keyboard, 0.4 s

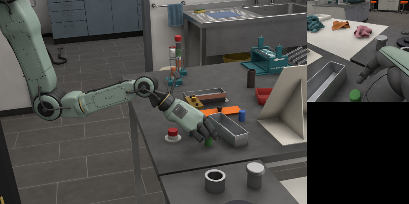R 153 595 1061, 53 79 31, 51 0 -86, 30, tips 19 22 149, 20 89 150, 8 52 89, -14 49 80. Base. Camera 647, -2 41 91, 100 5 0

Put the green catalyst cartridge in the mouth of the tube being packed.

> d2 f7 w1 x11 thumb 0 5 0 index 0 -6 0
